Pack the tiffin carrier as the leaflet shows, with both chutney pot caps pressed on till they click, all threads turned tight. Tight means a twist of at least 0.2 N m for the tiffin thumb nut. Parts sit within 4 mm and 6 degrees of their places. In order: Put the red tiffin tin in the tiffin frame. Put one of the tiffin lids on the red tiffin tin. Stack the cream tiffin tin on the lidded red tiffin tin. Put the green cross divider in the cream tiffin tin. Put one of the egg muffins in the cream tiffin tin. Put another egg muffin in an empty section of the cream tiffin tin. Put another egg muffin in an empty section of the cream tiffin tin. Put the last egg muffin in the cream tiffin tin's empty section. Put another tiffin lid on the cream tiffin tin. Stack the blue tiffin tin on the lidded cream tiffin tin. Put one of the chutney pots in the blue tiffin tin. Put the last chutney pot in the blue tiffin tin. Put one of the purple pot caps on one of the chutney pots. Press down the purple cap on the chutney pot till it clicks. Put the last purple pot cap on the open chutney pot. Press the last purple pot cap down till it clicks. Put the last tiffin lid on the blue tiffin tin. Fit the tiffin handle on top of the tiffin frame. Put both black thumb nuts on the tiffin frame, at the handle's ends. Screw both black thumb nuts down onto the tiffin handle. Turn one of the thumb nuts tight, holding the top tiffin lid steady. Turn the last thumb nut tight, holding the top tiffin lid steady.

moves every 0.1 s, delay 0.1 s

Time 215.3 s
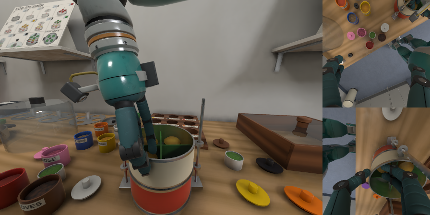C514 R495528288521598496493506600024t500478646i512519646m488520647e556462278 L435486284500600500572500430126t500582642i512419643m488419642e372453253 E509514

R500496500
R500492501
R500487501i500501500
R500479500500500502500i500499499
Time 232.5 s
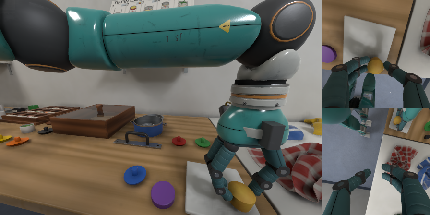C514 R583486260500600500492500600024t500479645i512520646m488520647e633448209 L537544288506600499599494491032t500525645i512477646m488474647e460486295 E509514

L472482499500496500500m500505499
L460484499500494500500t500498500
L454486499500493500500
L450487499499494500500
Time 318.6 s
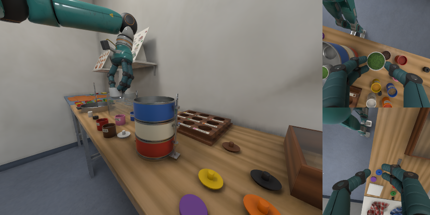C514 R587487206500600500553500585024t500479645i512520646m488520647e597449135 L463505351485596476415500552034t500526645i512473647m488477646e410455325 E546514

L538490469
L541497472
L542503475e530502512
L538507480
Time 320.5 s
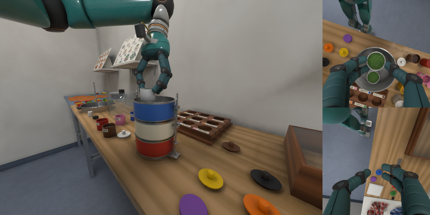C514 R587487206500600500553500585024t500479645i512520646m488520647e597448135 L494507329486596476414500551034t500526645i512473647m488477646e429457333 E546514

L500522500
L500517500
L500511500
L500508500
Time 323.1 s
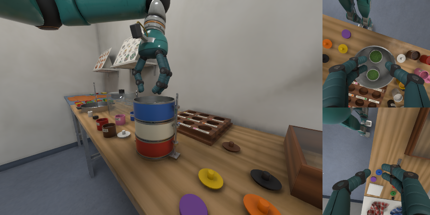C514 R587487206500600500553500585024t500479645i512520646m488520647e597448135 L494505329492599487414500551040t500529645i512471646m488472647e425456331 E546514

L500492499508500495500
L500495500505500497500
L500497500503500498500
hold
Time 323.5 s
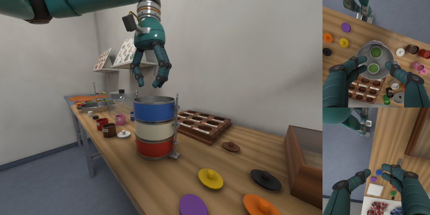C514 R587487206500600500553500585024t500479645i512520646m488520647e597448135 L494501329499600499414500551040t500529645i512471646m488472646e421453330 E546514

hold
hold
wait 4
L501500494500502501500t500509500i500492500m500492500
L503501487500505501500i500491500m500491500
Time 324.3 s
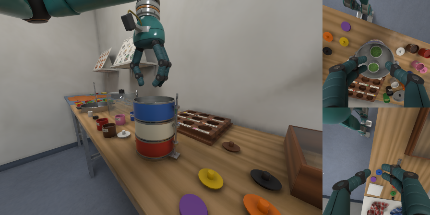C514 R587487206500600500553500585024t500479645i512520646m488520647e597448135 L494501329500600500414500551040t500529645i512471646m488472646e420453329 E546514

L506502479501508500500
L508504471501510500500t500503500
L510507464500513501500e517497504
L512511460500516501500e523500506
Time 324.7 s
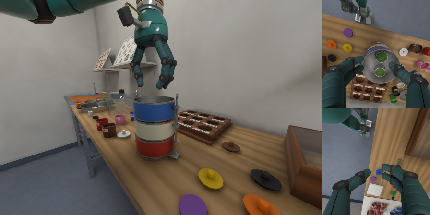C514 R587487206500600500553500585024t500479645i512520646m488520647e597448135 L496502320499600502420499560057t500538645i512463646m488463646e423453330 E546514

L514516461500517501500e528505508
L514522464500517501500
L515526469499517500500
L515531472499517500500
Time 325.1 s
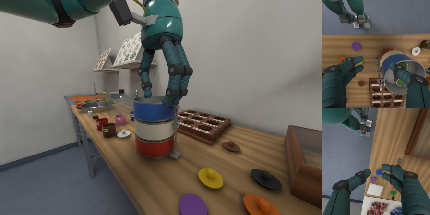C514 R587486206500600500553500585024t500479645i512520646m488520647e597448135 L502509304498600503438497578058t500538646i512463646m488463646e435455334 E546514

L515536476499517500500
L516539479499518500500
L516542483498517499500
L515542485499516499500
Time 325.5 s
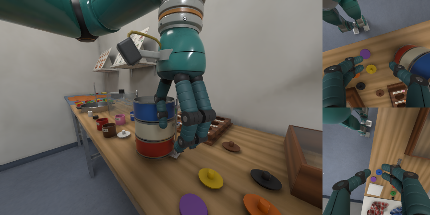C514 R587486206500600500553500585024t500479645i512520646m488520647e597448135 L508524293498600502461498592058t500538646i512463646m488463646e450464336 E546514

L513537488499514499500
L511530491499511499500
L507521494500508499500
L504513496500505500500
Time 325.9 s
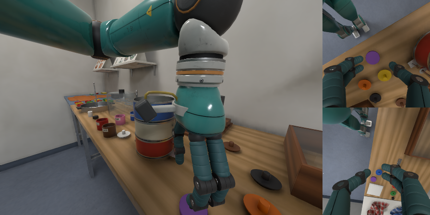C514 R587486206500600500553500585024t500479645i512520646m488520647e597448135 L514540287499600500481500598058t500538646i512463646m488463646e459475336 E546514

L502506498e503501499
Le500498499
hold
L500501500
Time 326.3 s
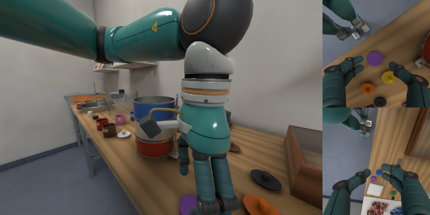C514 R587487206500600500553500585024t500479645i512520646m488520647e597449135 L515544286499600500485500599058t500538646i512463646m488463646e461477335 E546514

hold
hold
hold
L499503499
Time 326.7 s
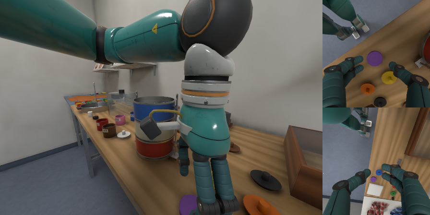C514 R587487206500600500553500585024t500479645i512520646m488520647e597449135 L516544286499600500485500599058t500538646i512463646m488463646e461478335 E546514

L498508498500500499500
L497514497
L497517498
L498516498
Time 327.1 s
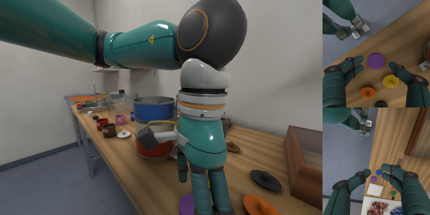C514 R587487206500600500553500585024t500479645i512520646m488520647e597449135 L515548285500600500485500599058t500538646i512463646m488463646e460480335 E546514

L499513499
L500510500
L500507500
hold
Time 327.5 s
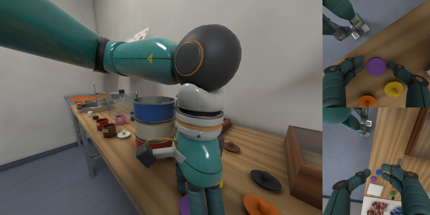C514 R587487206500600500553500585024t500479645i512520646m488520647e597449135 L514554285500600500485500599058t500538646i512463646m488463646e460484335 E546514

L500502500
hold
Li500500501m500499501
Lt500496500i500504501m500504501
L500501501t500495500i500510501m500505501
L500500501t500495500i500505500
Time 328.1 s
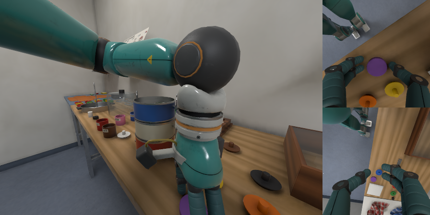C514 R587487206500600500553500585024t500479645i512520646m488520647e597449135 L514554284501600499485501599055t500536646i512464647m488465647e460484335 E546514

Lt500495500i500505500m500505500
Lt500495500i500505500m500505500
Lt500496500i500504500m500505500
Lt500499500i500501500m500502500
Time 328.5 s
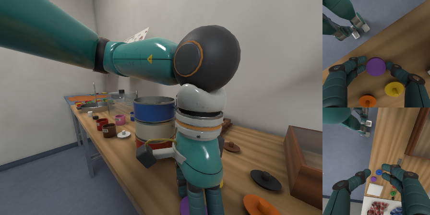C514 R587487206500600500553500585024t500479645i512520646m488520647e597449135 L514554285500600500485501599044t500530646i512471647m488468647e460484335 E546514

Lt500497499i500501499m500503499
hold
Lt500496499i500502499m500504499
hold
Li500501500
Lt500498500
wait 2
L500495500
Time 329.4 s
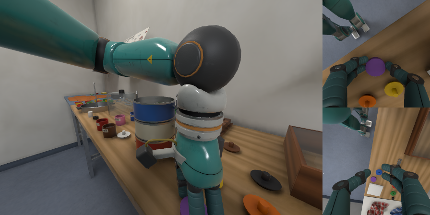C514 R587487206500600500553500585024t500479645i512520646m488520647e597449135 L514554285500600500485500599041t500529645i512474646m488468646e460484335 E546514

L500489501
L499482501500499500500
L497476502500498500500
L493466507500495500500e489474503
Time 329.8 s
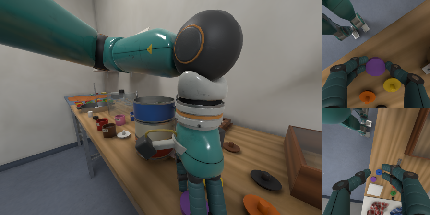C514 R587487206500600500553500585024t500479645i512520646m488520647e597449135 L514549285500600500485500599041t500529646i512474646m488468646e460481335 E546514

L489459511500493500500
L487454514500491500500
L485452517500490500500
L484453521500490500500
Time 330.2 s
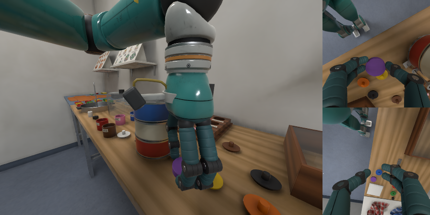C514 R587487206500600500553500585024t500479645i512520646m488520647e597448135 L510532289501600501475500597041t500529646i512474646m488468646e452469336 E546514

L484455525500489500500
L484459530500489500500
L484464535500489501500
L487472541500488501500
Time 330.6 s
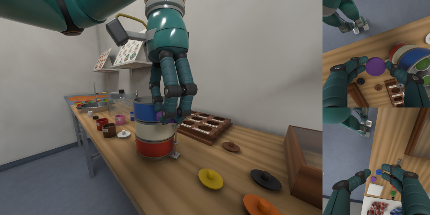C514 R587487206500600500553500585024t500479645i512520646m488520647e597449135 L503512300501600501459500591041t500529646i512474646m488468646e436457334 E546514

L490481546499488500500
L495493550499488500500
L499502551500488500500
L502508545500490501500e501503501
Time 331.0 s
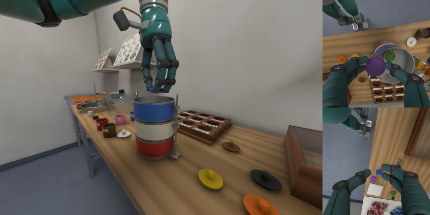C514 R587487206500600500553500585024t500479645i512520646m488520647e597449135 L499503320501600500443501582041t500529646i512474646m488468646e425455331 E546514

L504509535501492501500e504503502
L504508524501494500500e505503502
L502506515
L501503507501499500500
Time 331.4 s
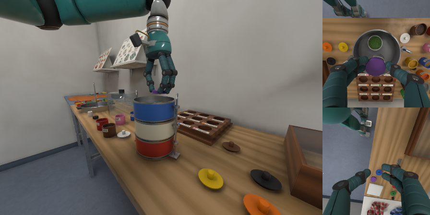C514 R587487206500600500553500585024t500479645i512520646m488520647e597448135 L500507336501600499433501574041t500529646i512474646m488468646e426456332 E546514

hold
L500500500
hold
hold
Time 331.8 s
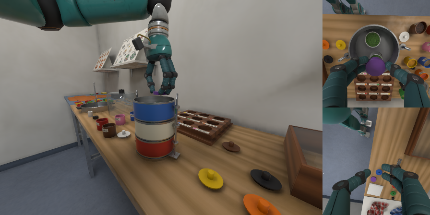C514 R587486206500600500553500585024t500479645i512520646m488520647e597448135 L500507338501600500433500574041t500529646i512474646m488468646e426457332 E546514

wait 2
L500503500
L499507501500499500500
L499512501
L499514500
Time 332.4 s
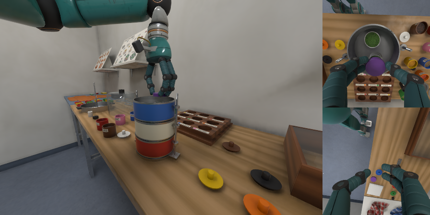C514 R587487206500600500553500585024t500479645i512520646m488520647e597448135 L500509338501600500432500573041t500529646i512474646m488468646e426457332 E546514

L500512500
L500508500
L500507500
L500505500
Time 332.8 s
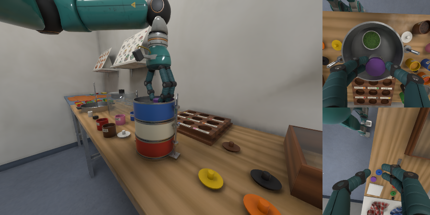C514 R587487206500600500553500585024t500479645i512520646m488520647e597448135 L500514338501600500432500573041t500529646i512474646m488468646e425459332 E546514

L500503500
hold
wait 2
Lt500498500m500502500
Lt500499500m500501500
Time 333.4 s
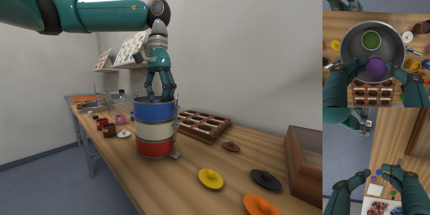C514 R587487206500600500553500585024t500479645i512520646m488520647e597448135 L500515338501600500432500573041t500529646i512474646m488468647e425459332 E546514

Lt500502500i500498500m500498500
Lt500503500i500497500m500497500
Lt500504500i500496500m500497500
Lt500504500i500495500
Lm500501500
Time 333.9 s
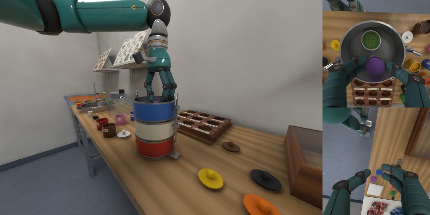C514 R587487206500600500553500585024t500479645i512520646m488520647e597448135 L500515338501600500432500573047t500532646i512471646m488465647e425459332 E546514

Li500497501m500502500
L500498500
L500494500
L502488501
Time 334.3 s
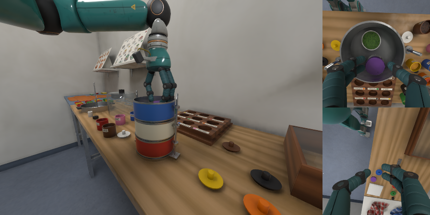C514 R587487206500600500553500585024t500479645i512520646m488520647e597448135 L500515338501600500432500573051t500534646i512467647m488466647e425459332 E546514

L503483501
L505483502
L506487503
L504493502
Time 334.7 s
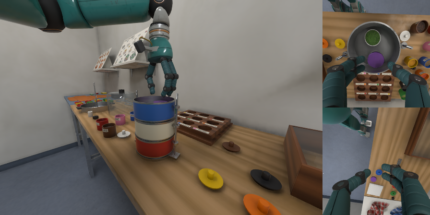C514 R587487206500600500553500585024t500479645i512520646m488520647e597448135 L502508339501600500432500573051t500534646i512467647m488466647e427457332 E546514

hold
hold
L500500500
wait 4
L501504501500500501500t500491500i500509500m500508500
L501509501t500488500i500512500m500512500
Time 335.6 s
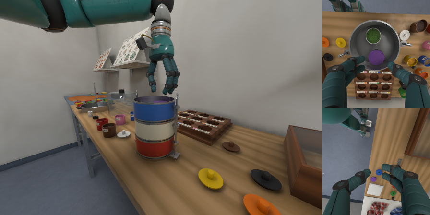C514 R587487206500600500553500585024t500479645i512520646m488520647e597448135 L502507339501600500432500573051t500534646i512467647m488466647e428457333 E546514

L500512500t500488500i500513500m500512500
L499512500t500495500i500503500m500508500
L499507500t500492497i500506498m500506498
L500502500t500496500i500504500m500503500
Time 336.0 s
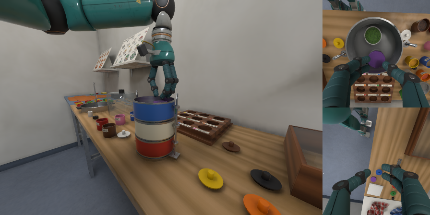C514 R587487206500600500553500585024t500479645i512520646m488520647e597448135 L502511340500600500432500573026t500522646i512479647m488479647e428459333 E546514

L500503500t500494498i500505499m500504499
L500507500t500486495i500511497m500511497
L500507500t500499500i500502500m500501500
L500505500t500493498i500507498m500506498
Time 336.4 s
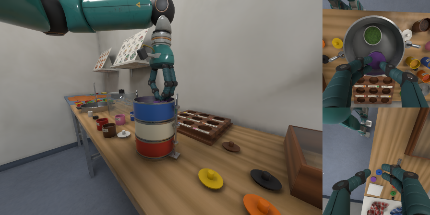C514 R587487206500600500553500585024t500479645i512520646m488520647e597448135 L502513340500600500432500573011t500513643i512485645m488485645e428459333 E546514

L500504500t500507503i500496502m500496502
L500505500i500496502
L500507500i500493503m500495503
L500509500t500506503m500494503
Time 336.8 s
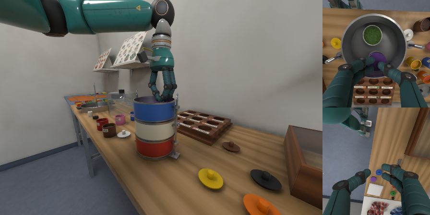C514 R587487206500600500553500585024t500479645i512520646m488520647e597449135 L502515340500600500432500573007t500513643i512489645m488488645e428460333 E546514

L500510500t500507503i500491503
Lt500508503i500490503m500493503
L500510501t500509504m500492504
Lt500510504i500489504m500491504
Lt500511504i500488504m500490504
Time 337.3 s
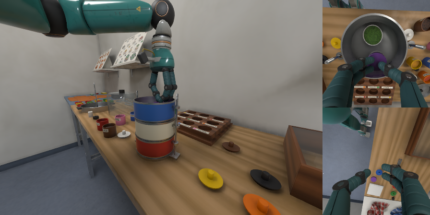C514 R587487206500600500553500585024t500479645i512520646m488520647e597449136 L503515340500600501432500573008t500513644i512487645m488488645e428460334 E546514

Li500488504m500489504
Lt500512504i500487504m500488504
Lt500513504i500487504m500487504
Lt500513504i500487504m500487504
Lm500487504
L499507500t500512504i500488504m500488504
L499502500m500488504
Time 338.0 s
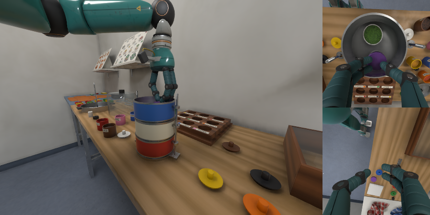C514 R587487206500600500553500585024t500479645i512520646m488520647e597449136 L503514340500600501432500573017t500518645i512483646m488484646e428460334 E546514

L499492500
L499482500t500506501i500493502
L500473500t500495498i500504499m500502499
L500473499t500491497i500509497m500508497
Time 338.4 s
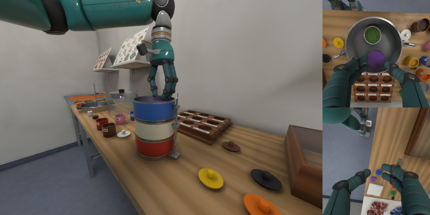C514 R587486206500600500553500585024t500479645i512520646m488520647e597448135 L502509340500600500432500573037t500527648i512473650m488473650e428458333 E546514

L500480499t500492498i500509497m500509497
L501487500t500495499m500506498
L501494501
hold
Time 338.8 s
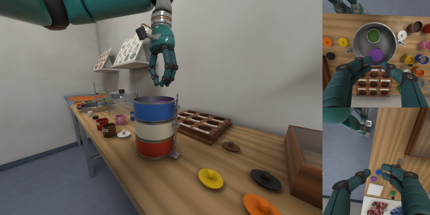C514 R587486206500600500553500585024t500479645i512520646m488520647e597448135 L502501340500600500432500573019t500518646i512483647m488482647e429456333 E546514

Li500501500m500501500
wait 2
L500501500
L500501500499500500500
hold
L500501500
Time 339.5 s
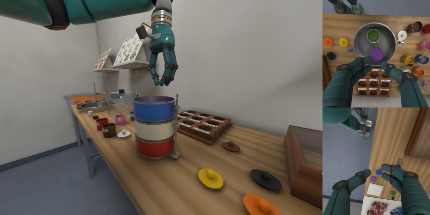C514 R587486206500600500553500585024t500479645i512520646m488520647e597448135 L502501340500600500432500573017t500518646i512484647m488483647e430456333 E546514

hold
L500501500
hold
Rt500497500i500503500m500503500
R503504498t500488500i500512500m500512500 L498499497500501500500
R507509494500499500500t500483500i500517500m500516500 L495497493500502500500
R512516489500498500500 L490493487500504500500
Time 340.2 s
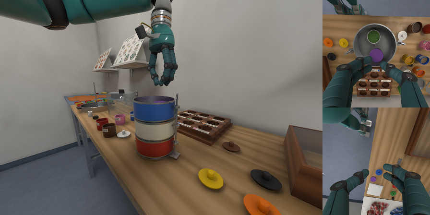C514 R587488206500600500552500585037t500472645i512526646m488526647e597449134 L502500339500600500433500574017t500518646i512484647m488483647e429456333 E546514

R517523485500498500500t500493500 L486489482500505500500e486491494
R523530480500498500500i500503500m500503500 L482487475500506500500e481490492
R527535477500497500500 L478485470500508500500e480489490
R528537476500496500500m500501500 L476483469500508500500
